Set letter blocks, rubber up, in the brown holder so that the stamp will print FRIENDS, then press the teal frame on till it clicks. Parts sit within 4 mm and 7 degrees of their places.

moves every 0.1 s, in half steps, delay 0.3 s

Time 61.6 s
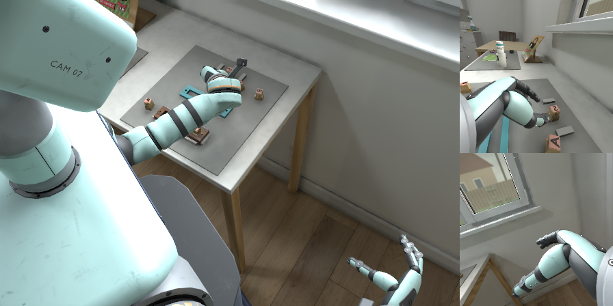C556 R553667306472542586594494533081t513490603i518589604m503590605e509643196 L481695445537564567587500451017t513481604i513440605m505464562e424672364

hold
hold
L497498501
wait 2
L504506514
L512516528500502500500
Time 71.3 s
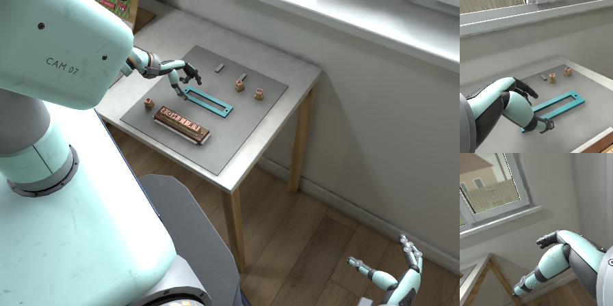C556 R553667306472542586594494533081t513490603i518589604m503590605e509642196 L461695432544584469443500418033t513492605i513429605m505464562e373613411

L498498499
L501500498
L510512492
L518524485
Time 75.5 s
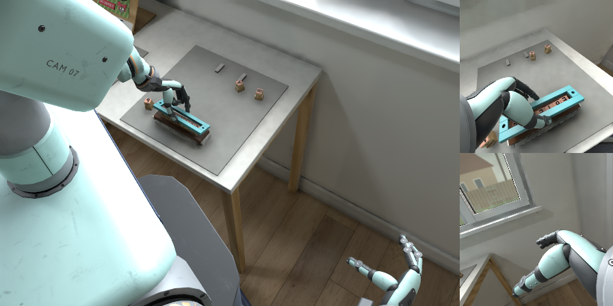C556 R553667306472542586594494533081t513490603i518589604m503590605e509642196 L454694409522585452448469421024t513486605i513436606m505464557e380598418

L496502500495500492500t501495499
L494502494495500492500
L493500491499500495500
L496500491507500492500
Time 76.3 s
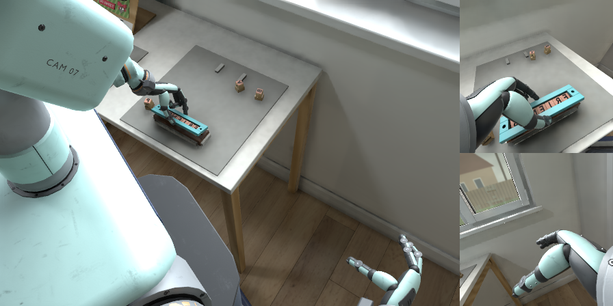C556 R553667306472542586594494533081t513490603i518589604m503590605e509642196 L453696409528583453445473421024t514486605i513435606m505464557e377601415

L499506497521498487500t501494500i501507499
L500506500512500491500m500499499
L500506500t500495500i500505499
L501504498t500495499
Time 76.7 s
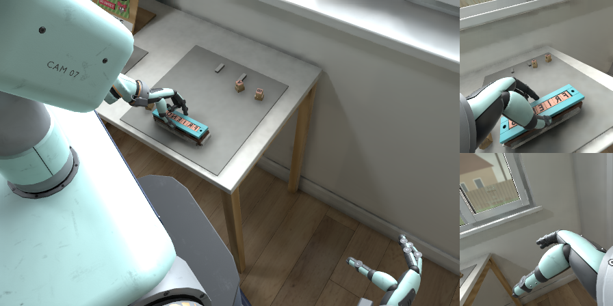C556 R553667306472542586594494533081t513490603i518589604m503590605e509643196 L453698408539587469444495418024t514486605i513435606m505464557e366611406

L501500498m500500501
hold
hold
Lt500497500i500502500
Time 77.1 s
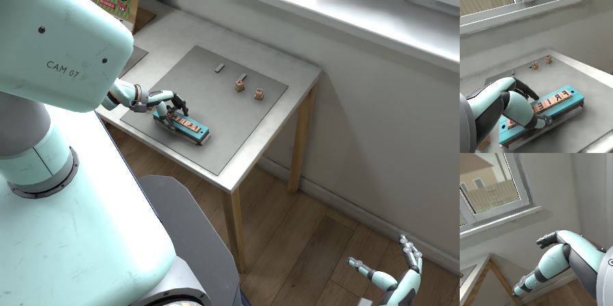C556 R553667306472542586594494533081t513490603i518589604m503590605e509643196 L453699408541587472443500418025t514487605i512436605m505463556e364616402

Lt500500501i500501500m500500499
Lt500501500i500499500
Lt500502500i500498500
Lt500502500i500497500
Lt500503500i500497500
Lt500504500i500495500m500500502
Lt499503500m500501504
Lm500500505
Lm500500504
L498494499m500500503
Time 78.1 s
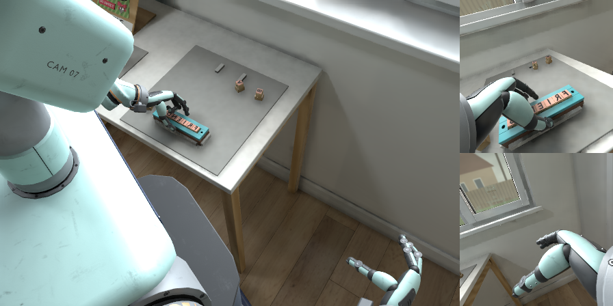C556 R553667306472542586594494533081t513490603i518589604m503590605e509643196 L453699408541587472443500418032t514491605i512431605m505463557e364616402

L498490499
L498486499
L500484500
L500488500
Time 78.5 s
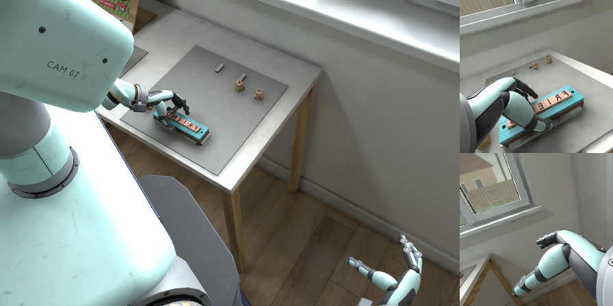C556 R553667306472542586594494533081t513490603i518589604m503590605e509643196 L453699408541587472443500418034t513493605i512429605m505463562e363616402

hold
L498496499
hold
hold
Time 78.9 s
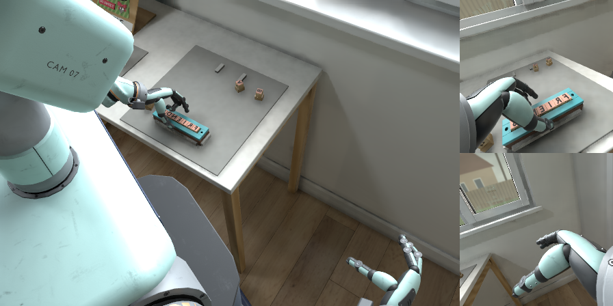C556 R553667306472542586594494533081t513490603i518589604m503590605e509643196 L452696408541587472443500418034t513493605i512429605m505464562e363614403

Lt500496500i501506500
Lt500490500i501511500
Lt500490500i500512500
Lt500490500i500510500
Lt500496500i500505500
Lt500496500i500503500
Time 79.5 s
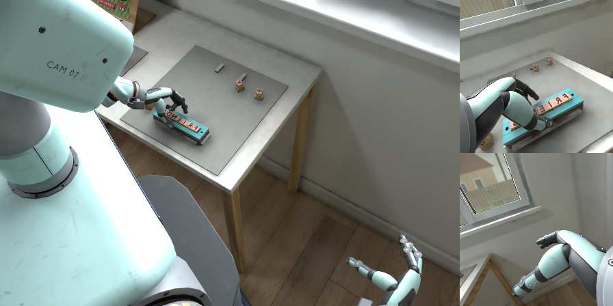C556 R553667306472542586594494533081t513490603i518589604m503590605e509643196 L452696408541587472443500418025t513488605i513436605m505464562e363613402

Lt500498499i500502499
Lt500493498i500507498m500500498
L500500500t500498500i500501500m499500500
L500506500t500495499i500504499m500500499
L501510498t500495499i500503499m500500498
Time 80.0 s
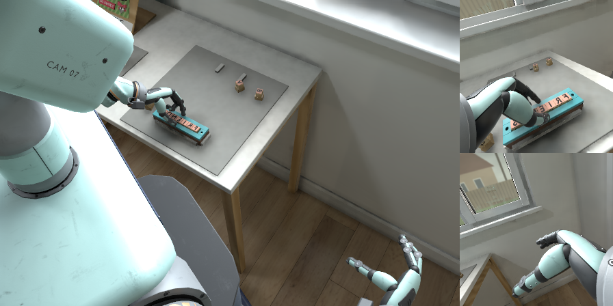C556 R553667306472542586594494533081t513490603i518589604m503590605e509643196 L452696408541587472443500418013t513480605i513444605m505464562e363613402

L498512499t500501500i500498500m500500501
L500516500t499502501i500496501
L502520501
L503522499t499498500i500500501m500499500
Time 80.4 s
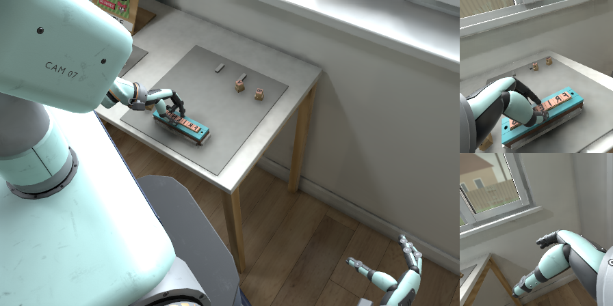C556 R552667306472542586594494533081t513490603i518589604m503590605e509643196 L452697408541587471443500418008t514476604i513448604m505464560e363614402

Lt499496499i500502500m500500497
hold
hold
L503506499t498496500m500500498
L503494499t497501501i499496501m500500499
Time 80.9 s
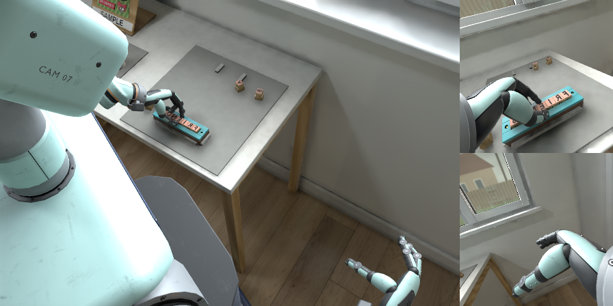C556 R552667305472542586594494533081t513490603i518589604m503590605e509643196 L452698408541587471443500418008t515476604i514447604m505463561e363615402

L503490499t498512502i499487502m500500502
L501490498t498518501i499481501m500499503
Lt499517500
Lm500500502
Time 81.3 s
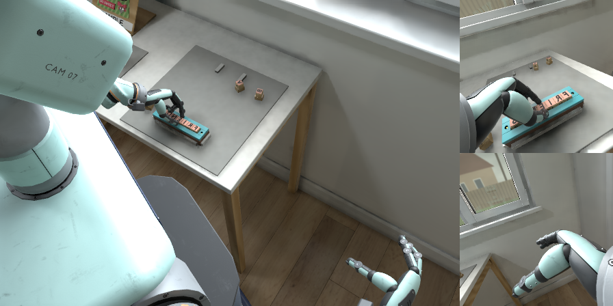C556 R553667306472542586594494533081t513490603i518589604m503590605e509643196 L452698408541587472443500418006t514474604i514447604m505464558e363615402

Li500496500
hold
L500500500
L500502500
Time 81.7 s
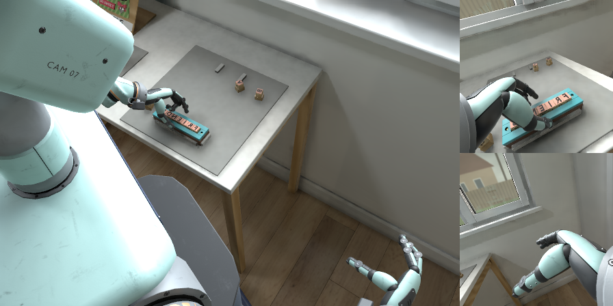C556 R553667306472542586594494533081t513490603i518589604m503590605e509643196 L452697408541587472443500418033t512492604i513430605m505463561e363614402

L500506500
L500510500
L499510497
L499508497
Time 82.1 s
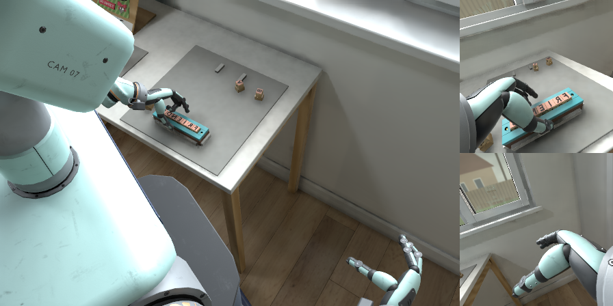C556 R553667306472542586594494533081t513490603i518589604m503590605e509643196 L452697408541587472443500418035t512493604i513428605m505463562e363614402

L500504500
hold
hold
Lt500496500i500502500
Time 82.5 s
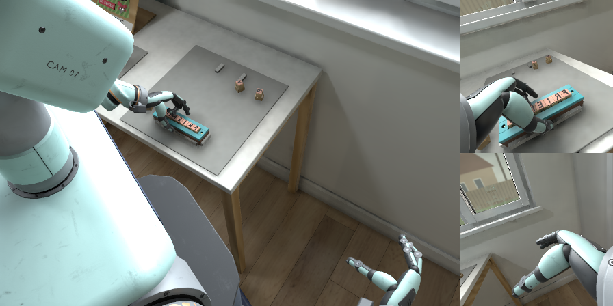C556 R553667306472542586594494533081t513490603i518589604m503590605e509643196 L452700408541587471443500418035t512493604i513428605m505463562e363617401

Lt500494500i500508500
Lt500494500i500510500
Lt500495500i500505500
Lt500496500i500504500
Lt501500500i500502500
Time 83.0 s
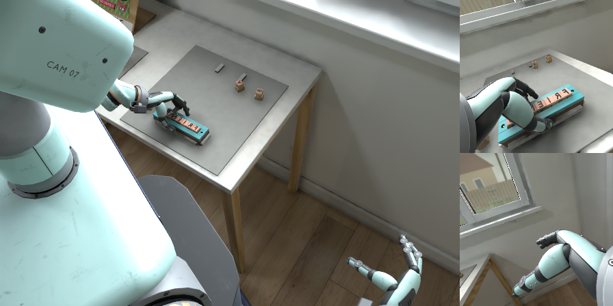C556 R553667306472542586594494533081t513490603i518589604m503590605e509643196 L453700408541587472443500418030t512490604i513432605m505463562e363617401

Lt501496500i501506499m500500499
Li501506499m500500497
Lt500495500i500507499
Li500506499m500500497
L498494499t500495499m500500497e501494503
L498492499e500490504
L499492497m500500498e501494503
L501492498e500498500
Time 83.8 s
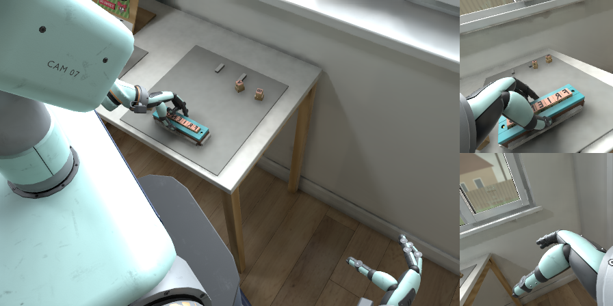C556 R553667306472542586594494533081t513490603i518589604m503590605e509643196 L453700408541587471443500418025t513487605i513437605m505463559e363617401

Le500498500
L498496499
hold
Lt501496500i501504500m500500499
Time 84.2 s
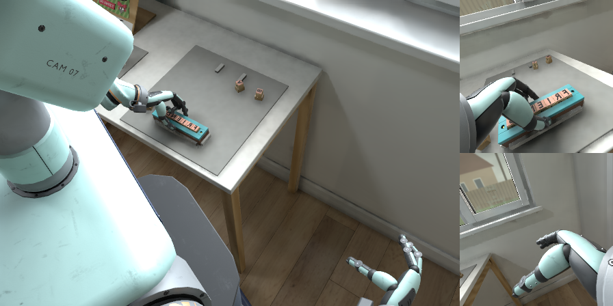C556 R553667306472542586594494533081t513490603i518589604m503590605e509642196 L453699408541587472443500418025t512487604i512437605m505463557e363616402

L498500499t500499500i500502500m500500499
L498504499t500501500i500499500m500500501
L501502498t500502500i500499500m500500501
L501496498t500502500i500498500
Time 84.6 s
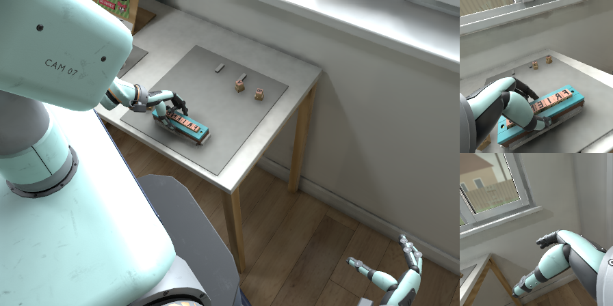C556 R553667306472542586594494533081t513490603i518589604m503590605e509642196 L452699408541587472443500418025t512487604i513436605m505463556e363616402

L498482499t500503500i500498500
L498464499501500498500t500506500i500494500m500500501
L498440499497500494500t500507500i500492500m500500503
L494420494490500485500i500493500m500500504e479440492
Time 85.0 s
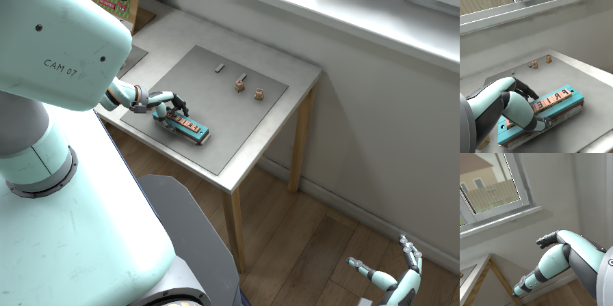C556 R553667306472542586594494533081t513490603i518589604m503590605e509642196 L452699408541587471443500418028t512489604i512434605m505463557e363617401

L483408474480500472500m500500504
L470408457474500461500
L464424455480500467500m500500502
L469446461487500479500
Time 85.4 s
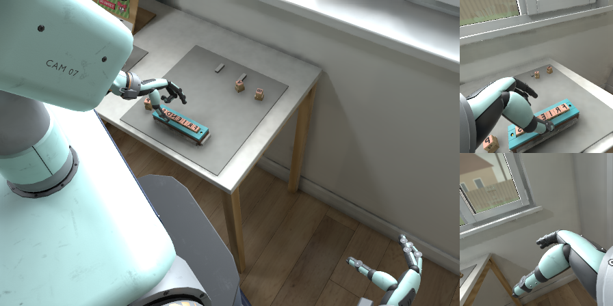C556 R553667306472542586594494533081t513490603i518589604m503590605e509642196 L452685407548581467443500418038t512496604i512427605m505464560e361607401

L485472477493498489500
L497490494
L502498501499500497500
L501498503
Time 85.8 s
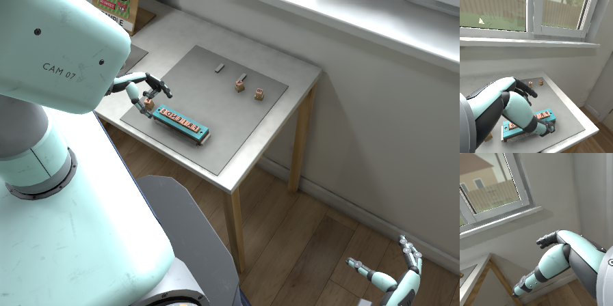C556 R552667306472542586594494533081t513490603i518589604m503590605e509643196 L446670398562566457444500417039t512497604i512426605m505464562e347602383

hold
hold
hold
hold
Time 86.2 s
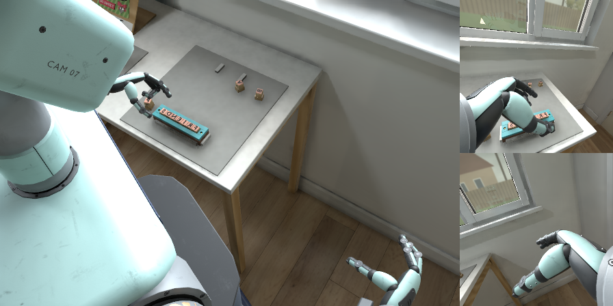C556 R553667306472542586594494533081t513490603i518589604m503590605e509643196 L446670398563564457444500417039t512497604i512426605m505464562e346603381

hold
hold
hold
hold
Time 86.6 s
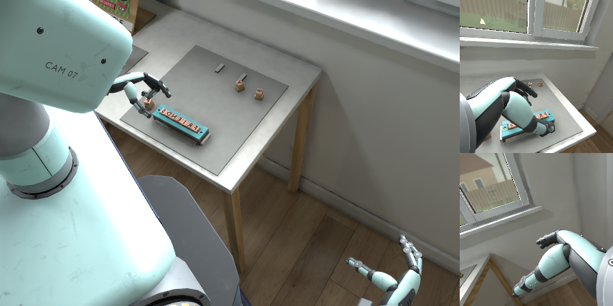C556 R553667306472542586594494533081t513490603i518589604m503590605e509643196 L446670398563564457444500417039t512497604i512426605m505464562e346603380

hold
hold
hold
hold
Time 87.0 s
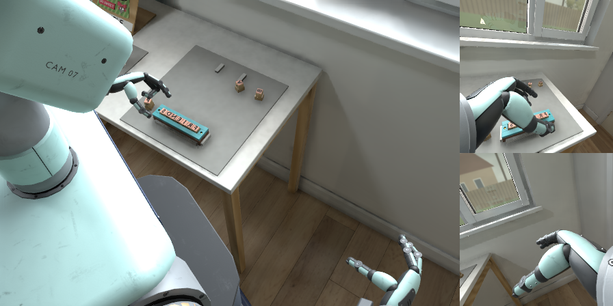C556 R553667306472542586594494533081t513490603i518589604m503590605e509643196 L446670398563564457444500417039t512497604i512426605m505464562e346603381

done
